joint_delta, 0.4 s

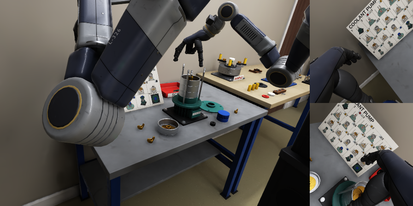R joints 31 36 -53 106 35 -86 6, 482 -70 295, -3 6 -100, 84 54 0, 96, tips 15 -12 123, 24 106 124, 6 107 125, -10 40 66, -22 39 60. L joints 92 41 -67 127 47 -94 8, 382 329 336, 0 0 -100, -100 0 0, 96, tips 15 12 123, 21 -106 124, 4 -106 125, -13 -107 122, -28 -104 102. Torso joints 709. Base. Camera -221 424 491, 81 -40 -43, -41 -91 8

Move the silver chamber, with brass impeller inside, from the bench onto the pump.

R430432415538381525587500t500500500i500500500m500499500l500500500 L497503503500502498503500 T499 B500500500
